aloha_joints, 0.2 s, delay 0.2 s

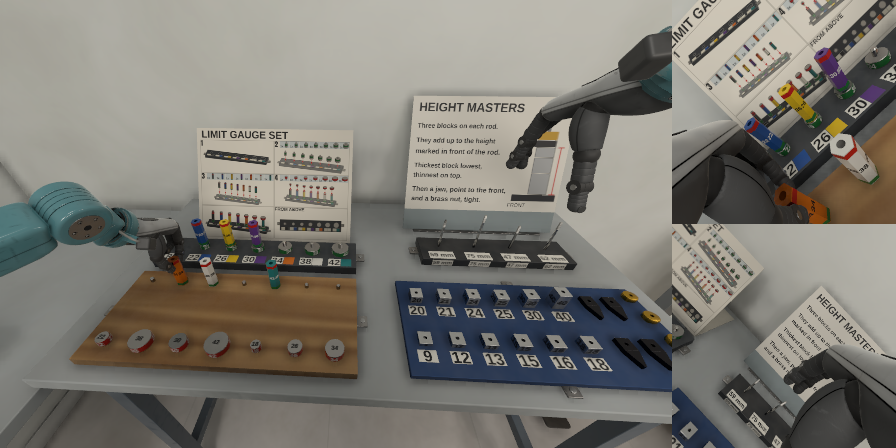R joints 96 55 -41 113 74 -111 46, 480 -291 303, 0 0 -100, 100 0 0, 96, tips 15 -12 123, 21 106 124, 4 106 125. L joints 87 59 -79 96 63 -59 36, 600 320 62, 0 0 -100, -99 10 0, 6, tips 15 -31 124, 16 -61 125, 6 -44 72. Torso joints 261. Base. Camera 174 -4 463, 81 -4 -59, -5 -100 0
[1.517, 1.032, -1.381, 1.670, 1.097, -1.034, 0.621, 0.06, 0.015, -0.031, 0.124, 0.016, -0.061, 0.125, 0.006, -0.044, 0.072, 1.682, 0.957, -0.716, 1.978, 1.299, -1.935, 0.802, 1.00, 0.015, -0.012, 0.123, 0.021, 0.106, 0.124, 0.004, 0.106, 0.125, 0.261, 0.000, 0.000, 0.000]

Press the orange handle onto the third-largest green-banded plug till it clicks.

[1.568, 0.981, -1.351, 1.636, 1.171, -1.082, 0.524, 0.00, 0.016, -0.044, 0.121, 0.017, -0.050, 0.121, 0.006, -0.044, 0.067, 1.681, 0.957, -0.716, 1.978, 1.298, -1.934, 0.802, 1.00, 0.015, -0.012, 0.123, 0.021, 0.106, 0.124, 0.004, 0.106, 0.125, 0.261, 0.000, 0.000, 0.000]
